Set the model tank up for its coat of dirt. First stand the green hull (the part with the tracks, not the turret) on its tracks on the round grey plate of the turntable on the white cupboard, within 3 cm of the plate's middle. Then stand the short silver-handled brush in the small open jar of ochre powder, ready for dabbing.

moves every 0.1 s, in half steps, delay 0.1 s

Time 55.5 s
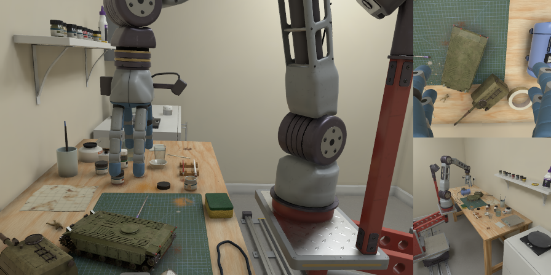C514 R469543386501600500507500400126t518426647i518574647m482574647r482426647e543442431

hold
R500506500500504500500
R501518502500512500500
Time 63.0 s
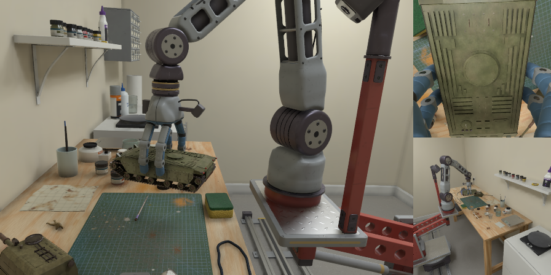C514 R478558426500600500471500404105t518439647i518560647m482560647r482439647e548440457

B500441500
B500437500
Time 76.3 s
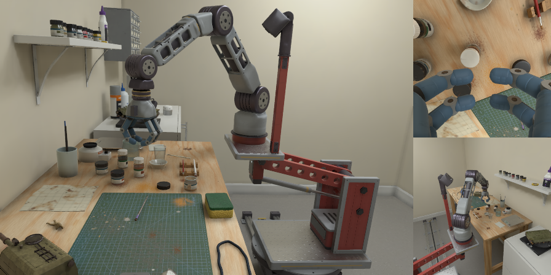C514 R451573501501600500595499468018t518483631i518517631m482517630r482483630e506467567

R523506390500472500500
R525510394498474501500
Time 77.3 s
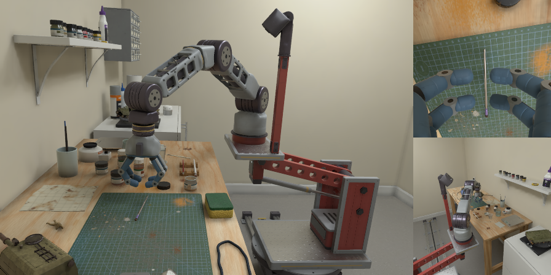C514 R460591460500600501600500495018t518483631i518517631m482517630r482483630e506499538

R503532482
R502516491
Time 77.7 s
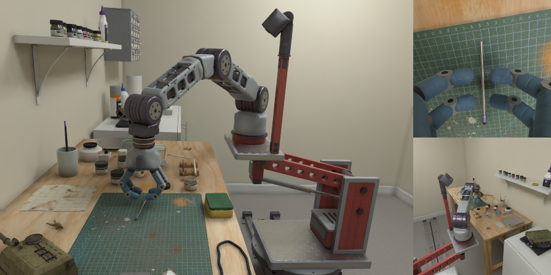C514 R461597457500600500600500495018t518483631i518517631m482517630r482483630e505506535

hold
hold
R500502500
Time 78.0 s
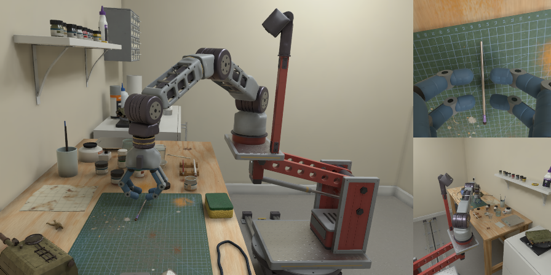C514 R461597457500600500600500495018t518483631i518517631m482517630r482483630e505506535

R500506500
R501510502500498500500
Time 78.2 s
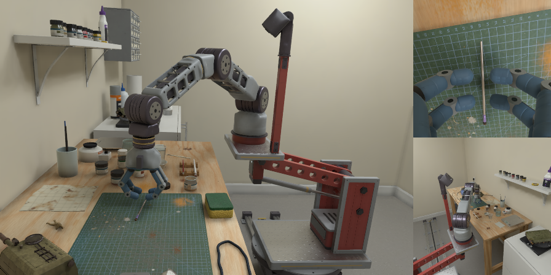C514 R461598457500600500600500495018t518483631i518517631m482517630r482483630e505506535

R501512502
R500510500
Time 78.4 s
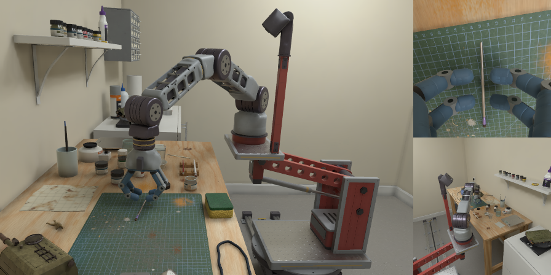C514 R461599457500600500600500496018t518483631i518517631m482517630r482483630e505506535

R498510501498500501500
R500510500
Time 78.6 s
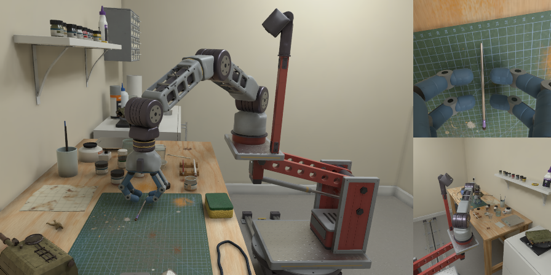C514 R461600457500600500600500496018t518483631i518517631m482517630r482483630e505506535

R500512500
R500512500
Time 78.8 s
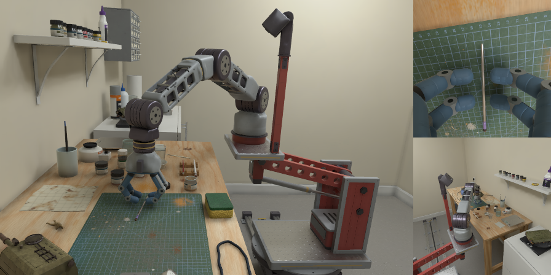C514 R461601457500600500600500496018t518483631i518517631m482517630r482483630e505506535

R500512500
R500512500
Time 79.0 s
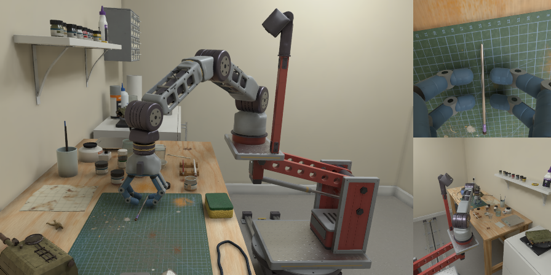C514 R461602457500600499600500496018t518483631i518517631m482517630r482483630e505507535

R500512500
R500510500
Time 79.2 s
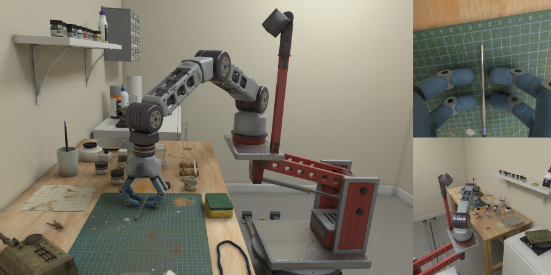C514 R461604457500600499600500496018t518483631i518517630m482517630r482483630e505508534

R500500500
hold
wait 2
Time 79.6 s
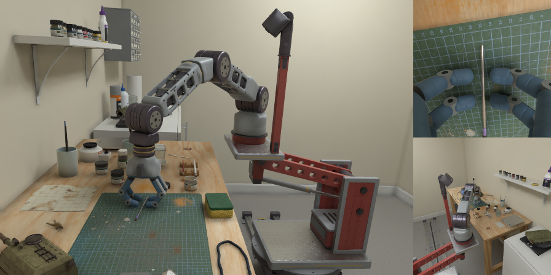C514 R461604457500600500600500496018t518483631i518517630m482517630r482483630e505508534

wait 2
Rt500502500i500499500m500499500r500501500
Rt500505500i500495500m500495500r500504500
R501500502
Rt500504500i500495500m500495500r500505500
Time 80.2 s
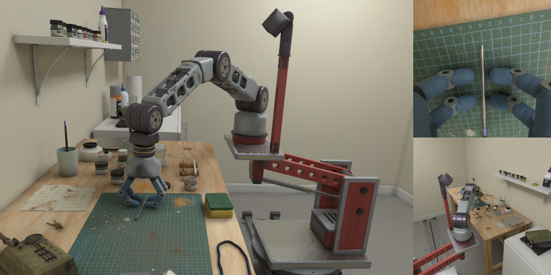C514 R461604457500600500600500496015t518485631i518516630m482516630r482484630e505508534

R500500500t500503500i500495500m500495500r500505500
Rt500503500i500495500m500495500r500505500
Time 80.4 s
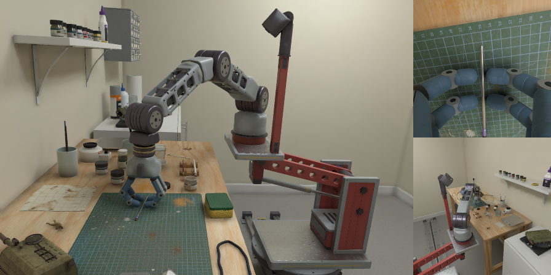C514 R461604458500600500600500496009t518488631i518512630m482512630r482487630e505507535

Rt500503500i500495500m500495500r500505500
Rt500504500i500495500m500495500r500505500
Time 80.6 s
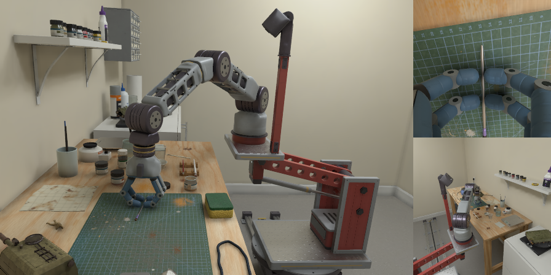C514 R461603457500600500600500496003t518490631i518509630m482509630r482491630e505507535

Rt500504500i500496500m500496500r500505500
Rt500504500m500499500r500499500
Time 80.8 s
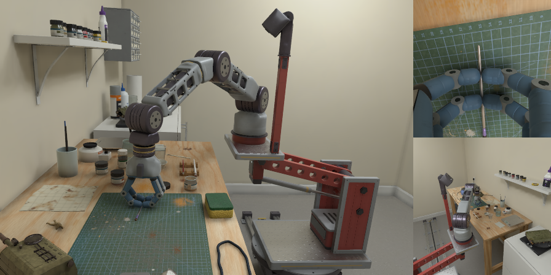C514 R461603457500600499600500496000t518492631i518506631m482507631r482492631e505507535

Rt500501499i500498498m500497498r500503498
Rt500502497i500494496m500493496r500506496
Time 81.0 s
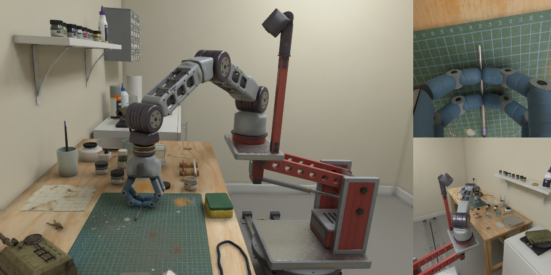C514 R461603457500600499600500496000t518493631i518507631m482507632r482492631e505507535

Rt500502497m500493496r500507496
hold
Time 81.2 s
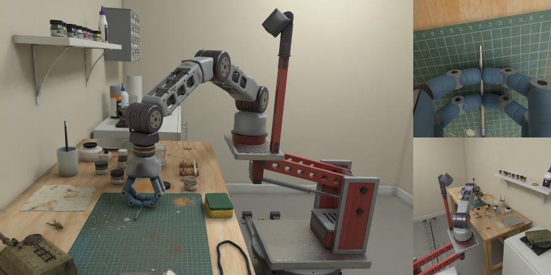C514 R461603457500600499600500496000t518492631i518507631m482507631r482492631e505507535

hold
R500498500
R500490500
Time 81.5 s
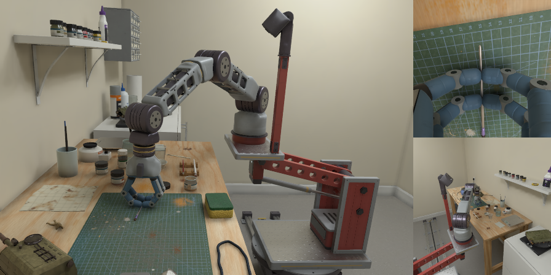C514 R461603457500600499600500496000t518492630i518506631m482507631r482492631e505507535

R500470500
R501450502502498499500
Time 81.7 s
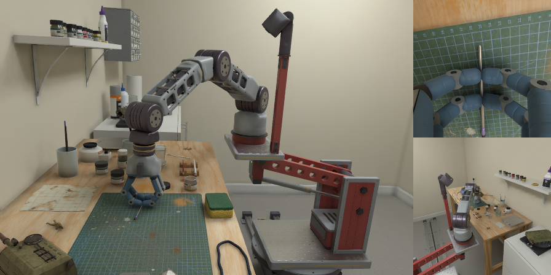C514 R461602458500600500600500496000t518492630i518506631m482507631r482492631e505507535

R506434507507494502500
R512428513514492505500
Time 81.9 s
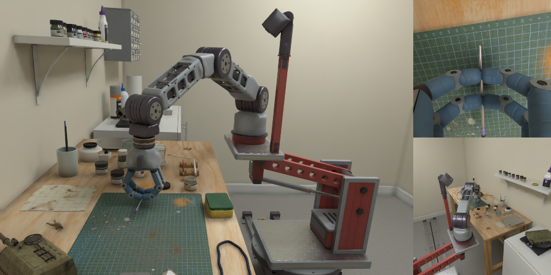C514 R461594458500600501600500498000t518492630i518506631m482507631r482492631e506503536

R518432520523488508500
R522444527528484511500
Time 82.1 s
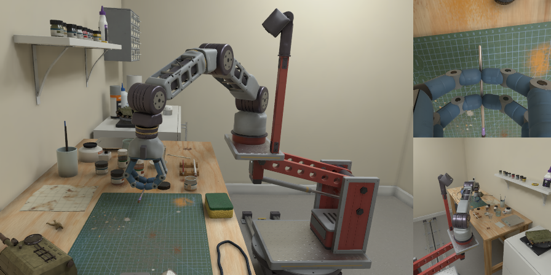C514 R462588460498600506600502500000t518492630i518506631m482507631r482492631e507502536

R527452530532480512500
R527452532532480512500
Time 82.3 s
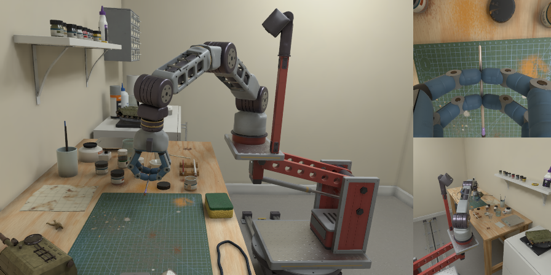C514 R465583463493598516600506507000t518492630i518506631m482507631r482492631e510500535

R525456530532480512500
R527462530532480512500
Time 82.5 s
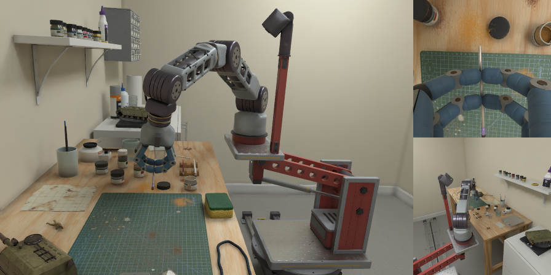C514 R467578467487596527598509515000t518492630i518506631m482507631r482492631e513499534

R527472530532480512500
R527476532532482512500
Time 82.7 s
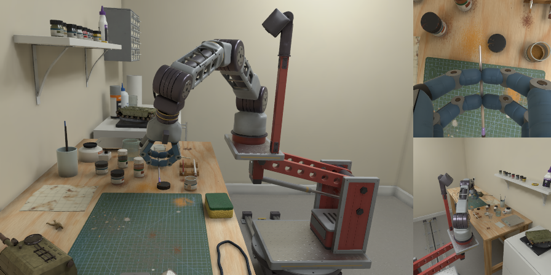C514 R471573471479590538596511526000t518492630i518506631m482507631r482492631e519497533

R527478532532482512500
R527480532532480512500
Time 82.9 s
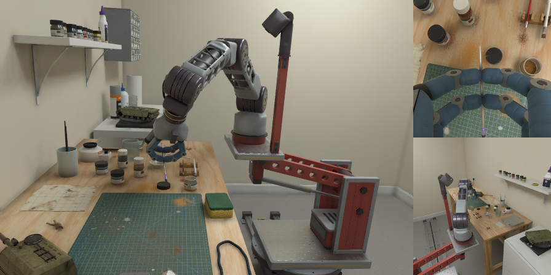C514 R472571474474586545594512531000t518492630i518506631m482507631r482492631e520497532

R527482532532480510500
R526484532532482510500
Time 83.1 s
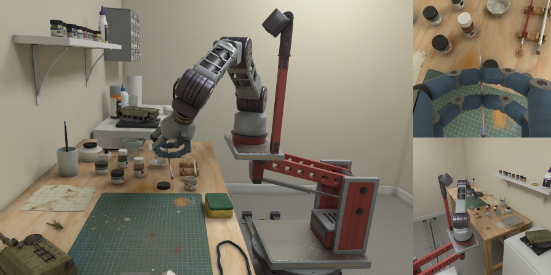C514 R476568478466577553590511542000t518492630i518506631m482507631r482492631e525495531

R526490532532482512500
R527494532532480512500
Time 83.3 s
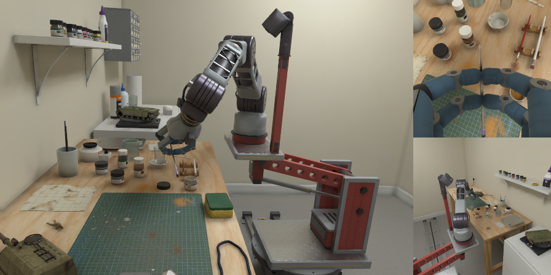C514 R477567481461571558588510547000t518492630i518506631m482507631r482492631e527494531

R528498534532480512500
R527500532530480512500
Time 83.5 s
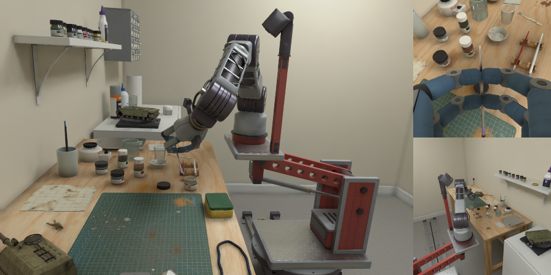C514 R480566485453562563583508555000t518492630i518506631m482507631r482492631e530493531

R526500532530482510500
R525500530528484511500
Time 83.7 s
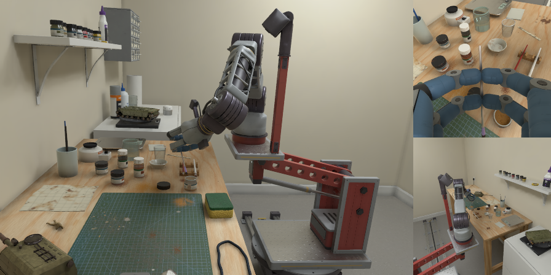C514 R483566489445551566578504562000t518492630i518506631m482507631r482492631e535492531

R518500522523488508500
R512500513514492505500
